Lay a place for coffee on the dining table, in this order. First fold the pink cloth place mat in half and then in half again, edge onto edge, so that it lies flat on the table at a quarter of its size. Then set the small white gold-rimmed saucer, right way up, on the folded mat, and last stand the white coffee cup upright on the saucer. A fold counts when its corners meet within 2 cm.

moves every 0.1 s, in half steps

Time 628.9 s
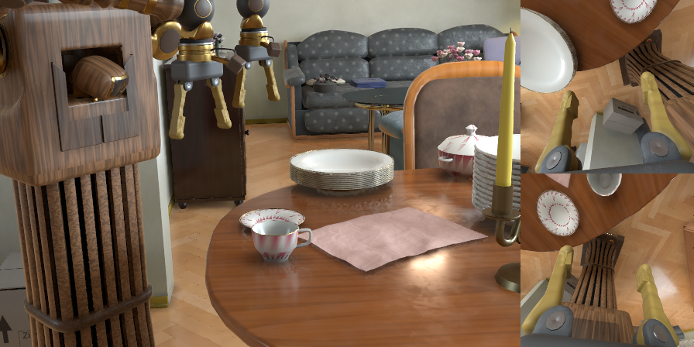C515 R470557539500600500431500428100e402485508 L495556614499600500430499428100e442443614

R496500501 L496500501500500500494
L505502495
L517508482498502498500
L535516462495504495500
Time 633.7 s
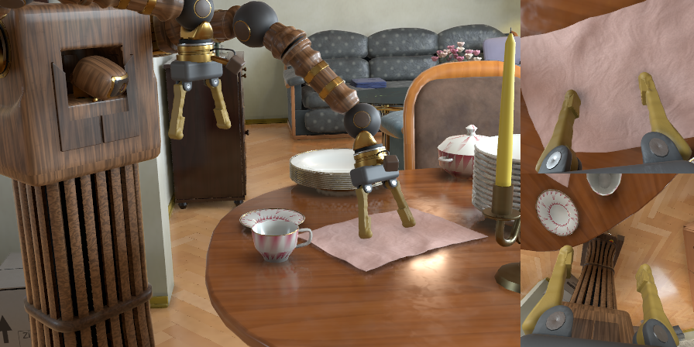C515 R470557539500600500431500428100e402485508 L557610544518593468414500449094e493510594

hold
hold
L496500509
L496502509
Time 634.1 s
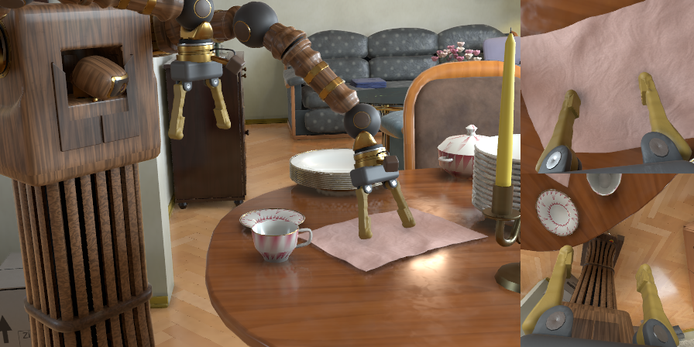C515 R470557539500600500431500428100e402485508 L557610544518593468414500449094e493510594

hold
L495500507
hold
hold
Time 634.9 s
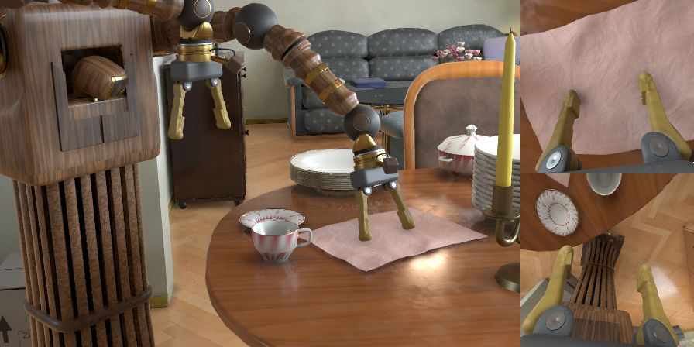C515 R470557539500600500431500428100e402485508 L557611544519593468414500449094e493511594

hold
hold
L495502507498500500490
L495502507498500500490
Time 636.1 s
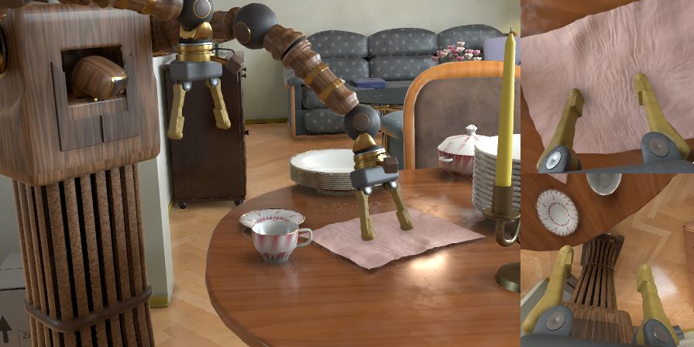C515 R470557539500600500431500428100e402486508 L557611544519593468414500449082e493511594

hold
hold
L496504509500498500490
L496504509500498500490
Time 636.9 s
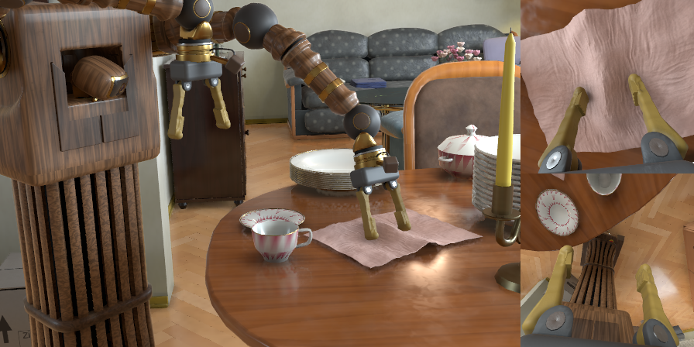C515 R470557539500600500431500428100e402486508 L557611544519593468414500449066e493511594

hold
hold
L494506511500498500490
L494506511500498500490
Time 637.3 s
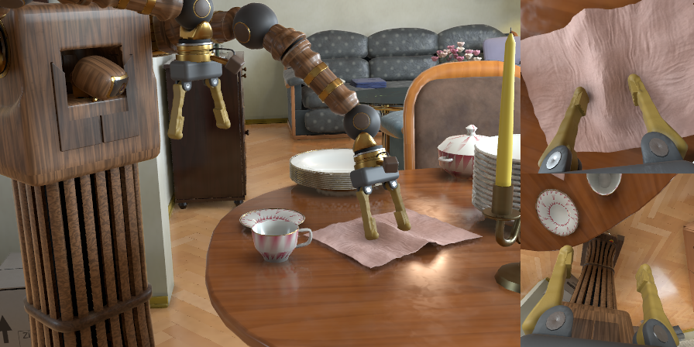C515 R470557539500600500431500428100e402486508 L557611544519593468414500449060e493511594

L494506511500498500490
L496506509500500500490
L496506509500500500490
L496506509500500500490
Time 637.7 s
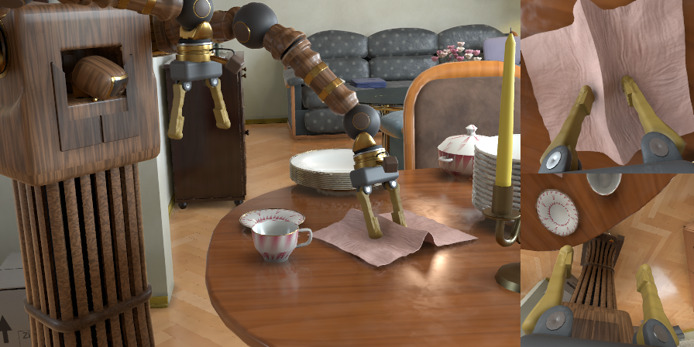C515 R470557539500600500431500428100e402486508 L557611544519593468414500449043e493510594

L496506509500500500490
L496506511500500500490
L496506511500498500490
L496506511500498500490
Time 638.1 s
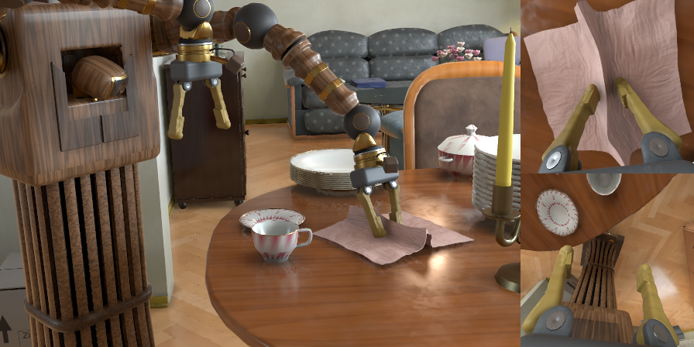C515 R470557539500600500431500428100e402486508 L557611544519593468414500449023e493511594

L494506511500498500490
L494504509500500500491
L496504509500500500492
L496502509498500500495
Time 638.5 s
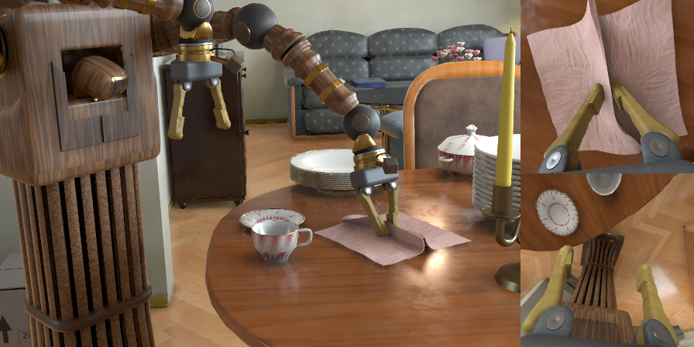C515 R470557539500600500431500428100e402486508 L557611544519593468414500449008e493511594

hold
hold
hold
hold
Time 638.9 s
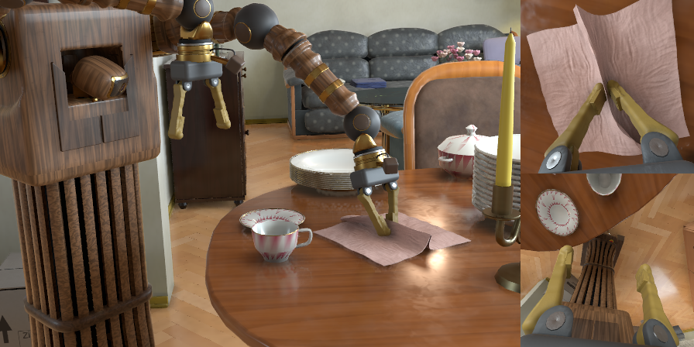C515 R470557539500600500431500428100e402486508 L557611544519593468414500449002e493511594

hold
hold
hold
hold
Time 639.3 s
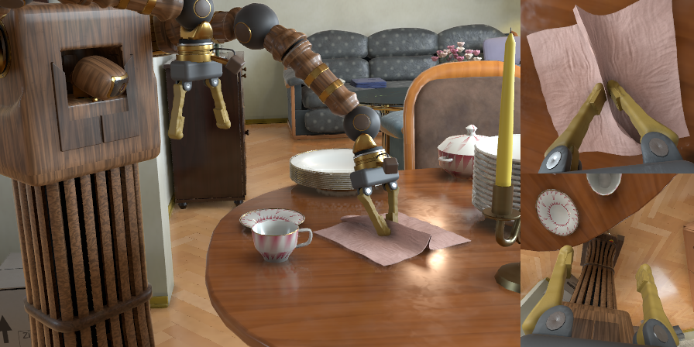C515 R470557539500600500431500428100e402485508 L557611544519593468414500449002e493511594

hold
hold
hold
hold
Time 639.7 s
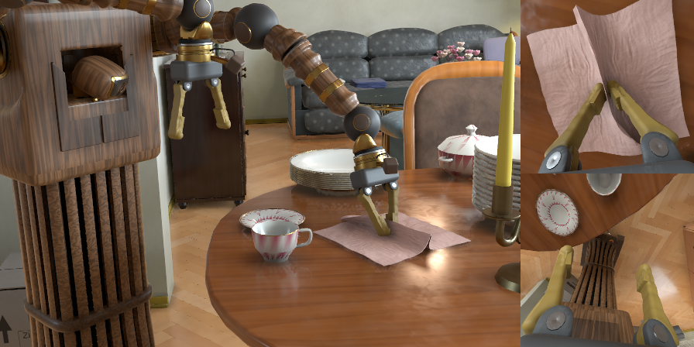C515 R470557539500600500431500428100e402486508 L557611544519593468414500449002e493511594

hold
hold
hold
L505488515
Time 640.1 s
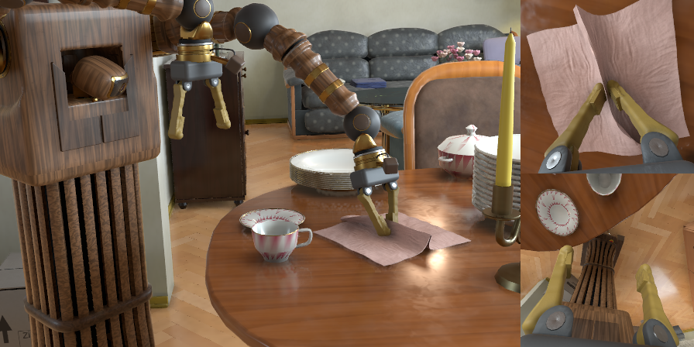C515 R470557539500600500431500428100e402486508 L557611544519593468414500449002e493511594

L517474523
L531454532
L541440539
L543432542
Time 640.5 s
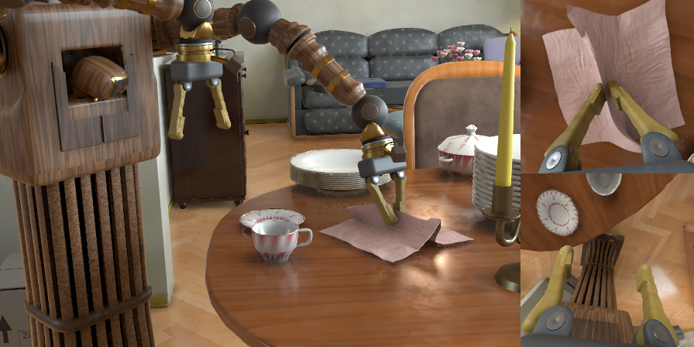C515 R470557539500600500431500428100e402486508 L562605548519593467414499449002e495508596

L548430543
L548430543
L548430543
L546430544
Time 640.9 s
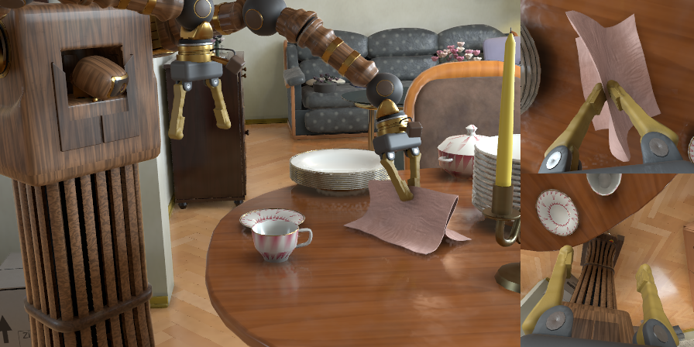C515 R470557539500600500431500428100e402485508 L569597553518593467414499449002e498504601

L544430544
L542432547500498500500
L538434545502498500500
L523446534505500495500
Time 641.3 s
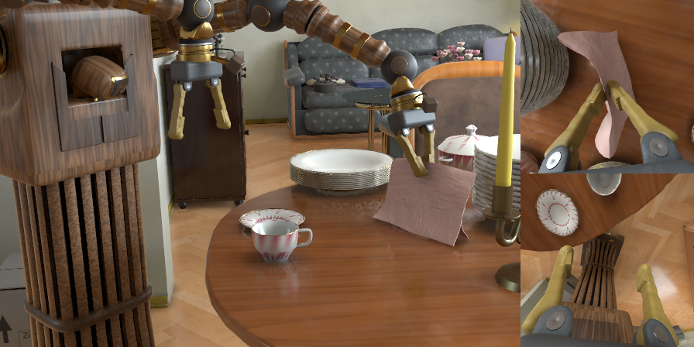C515 R470557539500600500431500428100e402485508 L579585559519593468414500449002e501503606

L504458518508500488500e495524485
L477478498511500482500
L456496484512500477500
L442508477513500475500
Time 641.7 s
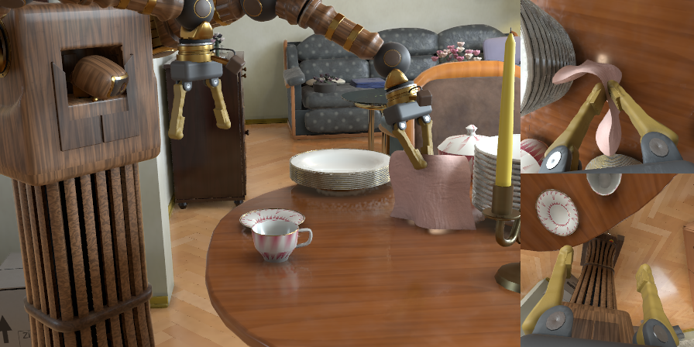C515 R470557539500600500431500428100e402485508 L576582558527592473414510450002e497497602

L440512473513498475500
L435516470512498477500
L432522469511500482500
L430528467
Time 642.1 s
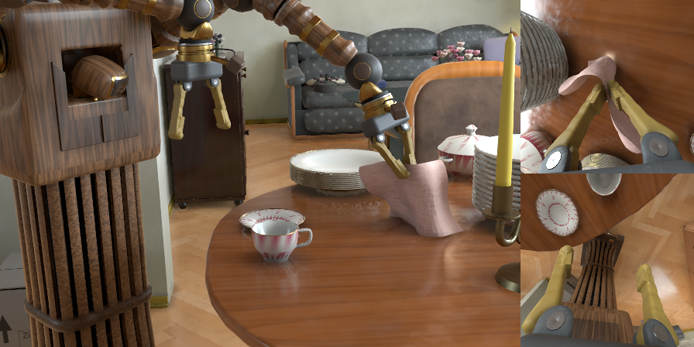C515 R470557539500600500431500428100e402485508 L568585553537590478416522450002e487492593

L430536467505500493500
R498498502 L432544467
L432550469
L437556472
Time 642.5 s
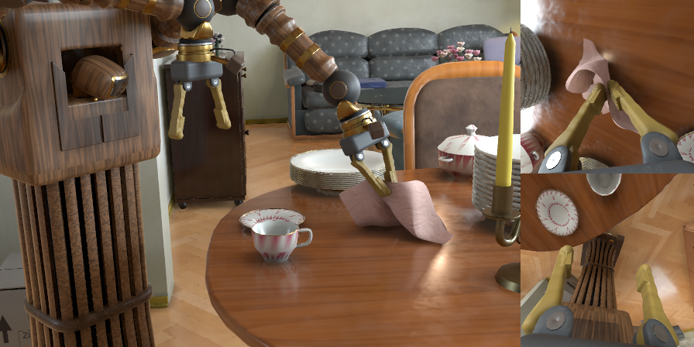C515 R470557539500600500431500428100e402485508 L557593546539590481417526451002e480493586

L442560475
L449564478
L451566481
L458562486
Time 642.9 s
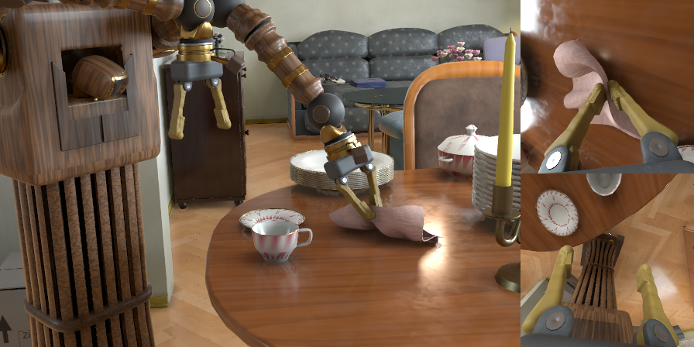C515 R470557539500600500431500428100e402485508 L549603542539590481417526451002e476499582

L460558496
L463540520
L462522544
L464508556
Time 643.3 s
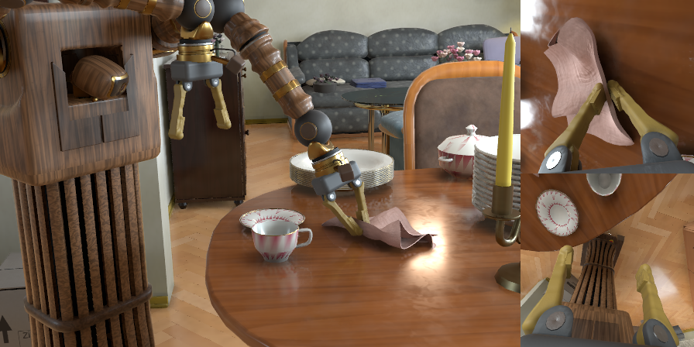C515 R470557539500600500431500428100e402485508 L543609544540590480417526451002e476501581

L469500557
L478500541
hold
hold
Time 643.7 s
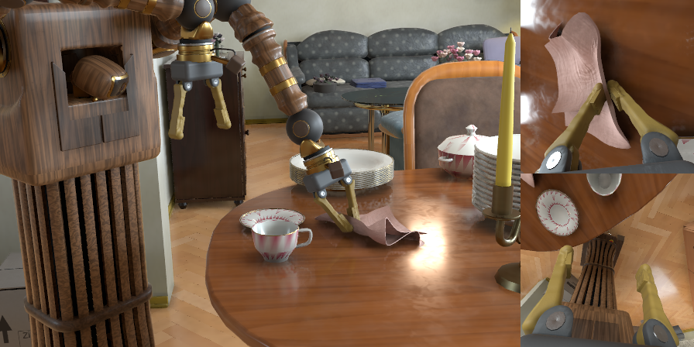C515 R470557539500600500431500428100e402485508 L540610549539590480417526451002e479496585

hold
hold
hold
hold
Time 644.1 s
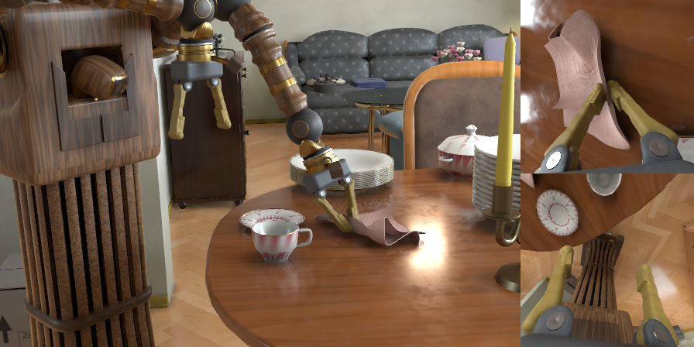C515 R470557539500600500431500428100e402485508 L540610549539590480417526451002e479496585

hold
hold
hold
L499498504
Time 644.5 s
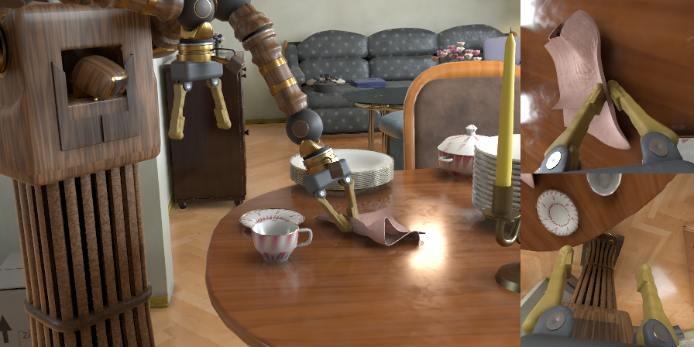C515 R470557539500600500431500428100e402485508 L540610549539590480417526451002e479496585

Le503530495
L499498504
hold
L499498504e512532500
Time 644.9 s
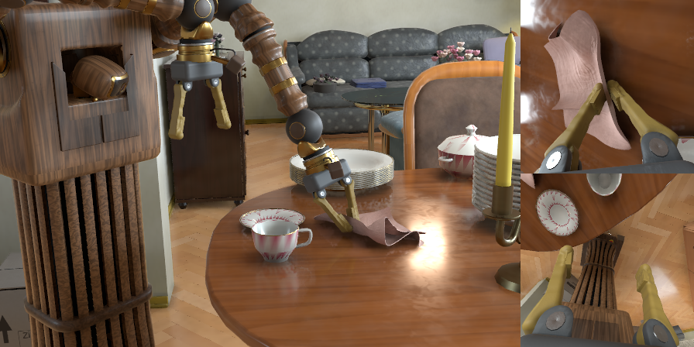C515 R470557539500600500431500428100e402485508 L540610549539590480417526451002e479496585

Le515530503
hold
hold
Le520528506
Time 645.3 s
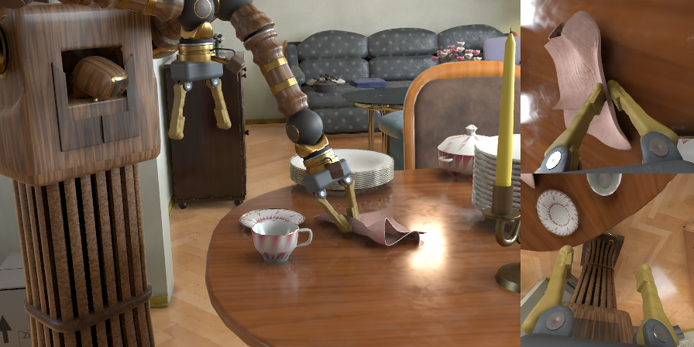C515 R470557539500600500431500428100e402486508 L540610549539590480417526451002e480496586

hold
L496498503e525526511
L494498501500500500540e525528511
L485492497500502500540e518520509
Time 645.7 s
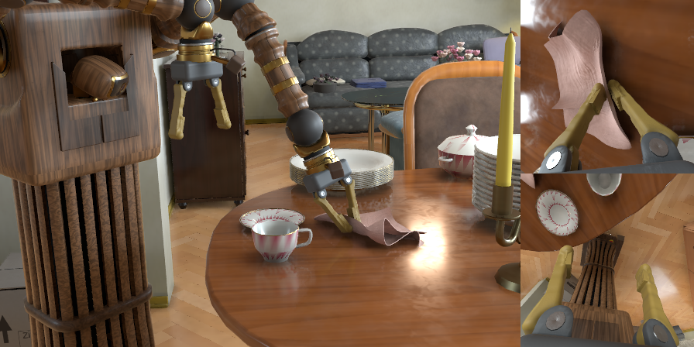C515 R470557539500600500431500428100e402485508 L540610549539590481417526451011e481496586

L475484489498502500540e506514501
L459476480498502500531e493504493
L447468472e481496488
L450448473500494500500e482482493
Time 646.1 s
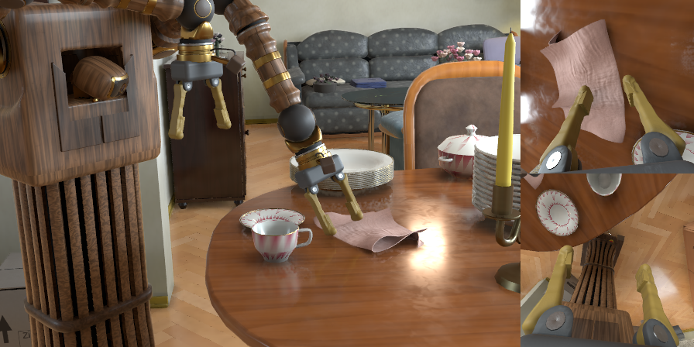C515 R470557539500600500431500428100e402486508 L535606546539590480417525451050e477493585

L459422480498488502500e491462508
L480418494496468509500
L501430506493446518500
L518454517493426524500
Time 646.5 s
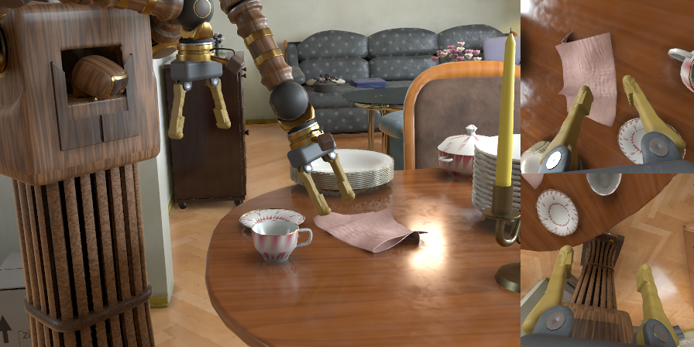C515 R470557539500600500431500428100e402485508 L533595545538591485426520436050e474484586

L527470521491416526500
L529480525491412528500
L530484527489410529500
L530484527489410529500
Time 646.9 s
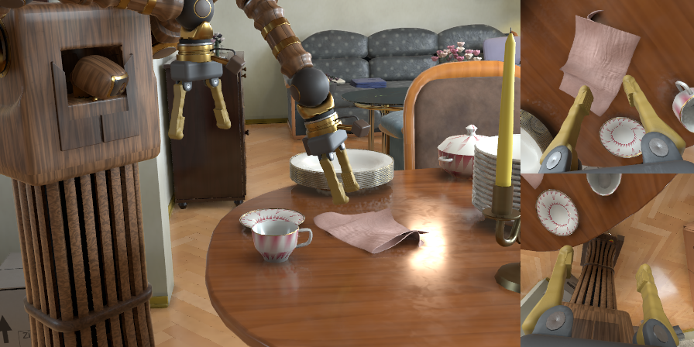C515 R470557539500600500431500428100e402485508 L538592548528596496462508408050e480484591

L530484527489410527500
L528484525491410526500
L528484525491410526500
L528484525491410526500
